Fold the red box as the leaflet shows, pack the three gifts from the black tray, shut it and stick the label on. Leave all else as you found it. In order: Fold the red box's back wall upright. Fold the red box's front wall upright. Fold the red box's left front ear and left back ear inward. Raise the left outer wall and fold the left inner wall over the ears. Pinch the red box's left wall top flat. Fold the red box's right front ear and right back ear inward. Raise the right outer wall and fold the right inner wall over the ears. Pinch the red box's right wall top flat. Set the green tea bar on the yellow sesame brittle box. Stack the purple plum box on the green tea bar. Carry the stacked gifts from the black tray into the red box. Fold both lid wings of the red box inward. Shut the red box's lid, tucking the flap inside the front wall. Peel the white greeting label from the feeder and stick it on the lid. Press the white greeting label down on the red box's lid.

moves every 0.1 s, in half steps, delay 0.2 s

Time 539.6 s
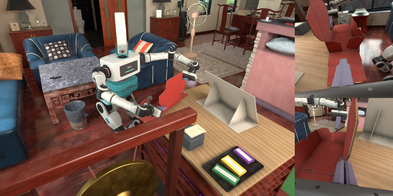C532 R532694527561538570575503433002e427655516 L573692600445556438425500566000e559651697

R499504502510500492500 L537532542516502487500
R497504501512500489500 L522544525511502491500
R497504501512500489500 L510548510506500495500
L503532502
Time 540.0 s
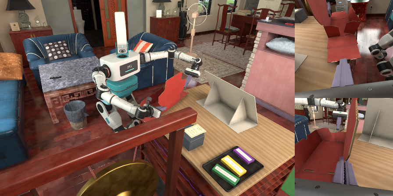C532 R531693527562533571575503434002e426657516 L580698608450566444426500567000e559650697

hold
L501502498
hold
L498500496
R499512502 L490500486
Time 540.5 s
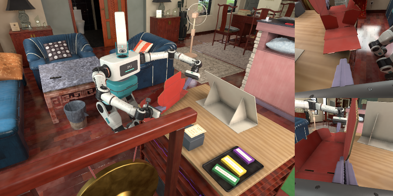C532 R531693526563531572575503434002e426658516 L581702609450567444425500567000e559651697

L481500475
L475500469
L476498472
L480480479
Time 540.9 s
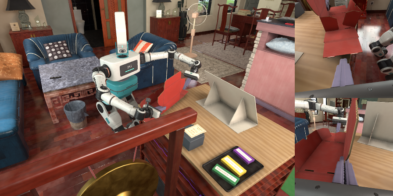C532 R531693526563531572575503434002e426658516 L576702603450567444425500567000e559651696

L483460486
R502512504503500499500 L483454486
R503514507497500505500 L480458484
R504514508494500505500 L475462480500500500500
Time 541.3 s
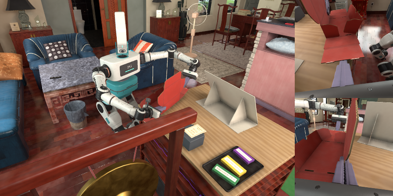C532 R531693526562531572575503434002e426658516 L573695601451567444425500566000e559648697

R503510507494500505500 L471464475
R504510505 L469468474
L472470474500500500540
R502508504499500502500 L475482483496504492540
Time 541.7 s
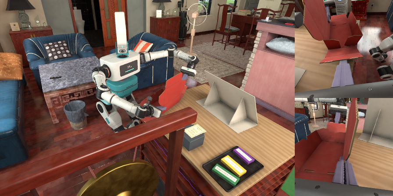C532 R532694527561537570575503434002e427655516 L566687596451567444425500566000e559645696

L483494493491510484540
L487498498491512482540
L487500498491510482540
L487500498491510482528
